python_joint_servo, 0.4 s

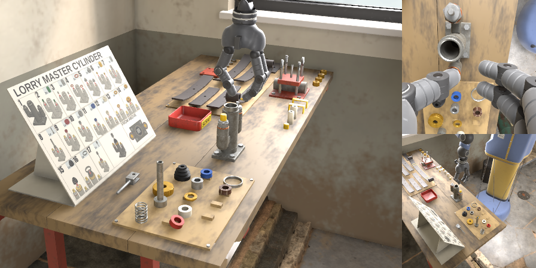R joints 118 31 -117 113 -71 17 10, 702 -131 196, 0 -2 -100, -93 36 0, 22, tips 0 -23 176, 15 21 178, -15 21 178. Torso joints 684. Base. Camera 774 1106 629, 2 -91 -41, -100 -3 2
arm.servo_j([2.062, 0.540, -2.048, 1.973, -1.232, 0.296, 0.180])
arm.gripper.move(0.022)
arm.move_thumb(0.000, -0.023, 0.176)
arm.move_index(0.015, 0.021, 0.178)
arm.move_middle(-0.015, 0.021, 0.178)
torso.move(0.684)
base.move(0.000, 0.000, 0.000)

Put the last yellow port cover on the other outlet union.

arm.servo_j([2.046, 0.682, -2.109, 2.118, -1.212, 0.193, 0.166])
torso.move(0.685)
